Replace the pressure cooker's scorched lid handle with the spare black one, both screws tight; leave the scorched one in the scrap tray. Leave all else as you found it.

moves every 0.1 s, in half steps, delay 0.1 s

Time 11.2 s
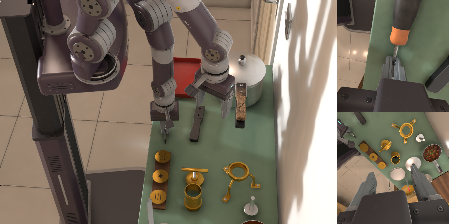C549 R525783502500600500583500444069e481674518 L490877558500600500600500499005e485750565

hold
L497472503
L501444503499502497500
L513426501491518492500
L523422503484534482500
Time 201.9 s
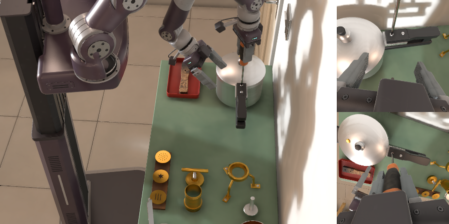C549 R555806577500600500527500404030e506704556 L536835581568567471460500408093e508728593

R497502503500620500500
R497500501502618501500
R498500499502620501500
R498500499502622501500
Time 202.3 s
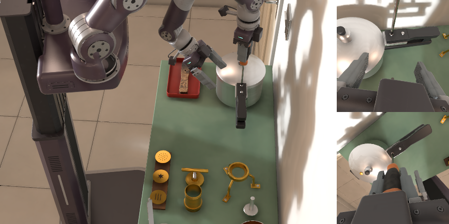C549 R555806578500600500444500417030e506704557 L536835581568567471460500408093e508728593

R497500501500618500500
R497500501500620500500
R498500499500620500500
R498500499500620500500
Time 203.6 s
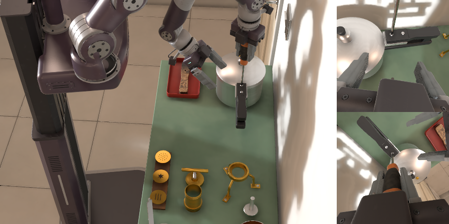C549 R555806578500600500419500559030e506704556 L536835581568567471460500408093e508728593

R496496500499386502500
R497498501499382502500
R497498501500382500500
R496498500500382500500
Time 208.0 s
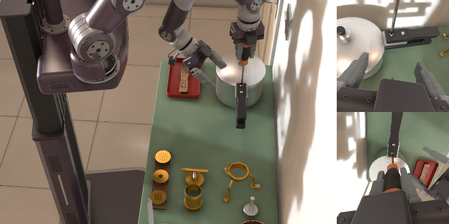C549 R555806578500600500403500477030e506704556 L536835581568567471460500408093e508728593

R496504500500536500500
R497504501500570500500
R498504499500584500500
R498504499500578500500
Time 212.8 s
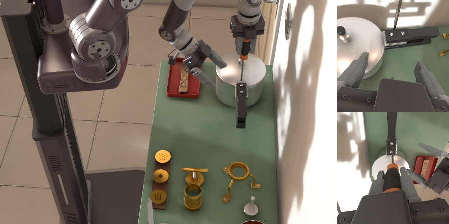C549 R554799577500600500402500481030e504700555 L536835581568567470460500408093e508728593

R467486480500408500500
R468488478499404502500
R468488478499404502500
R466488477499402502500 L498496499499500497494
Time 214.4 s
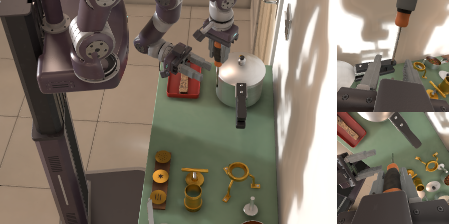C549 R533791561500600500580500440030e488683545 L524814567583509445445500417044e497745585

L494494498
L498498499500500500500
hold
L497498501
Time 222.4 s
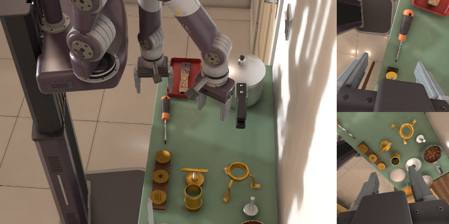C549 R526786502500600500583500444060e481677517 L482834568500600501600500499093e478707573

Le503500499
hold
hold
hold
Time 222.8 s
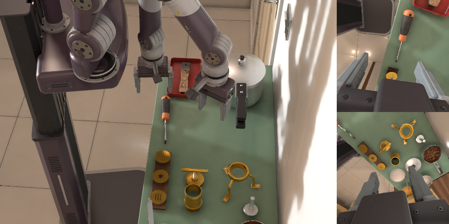C549 R526786502500600500583500444060e481677518 L482834568500600501600500500093e478707572

hold
hold
hold
hold
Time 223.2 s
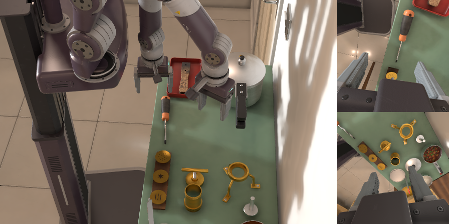C549 R526786502500600500583500444060e481677518 L482834568500600501600500499093e478707572

hold
hold
hold
hold
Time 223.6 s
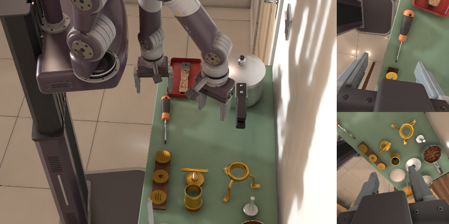C549 R526786502500600500583500444060e481677518 L482834568500600501600500499093e478707572

done
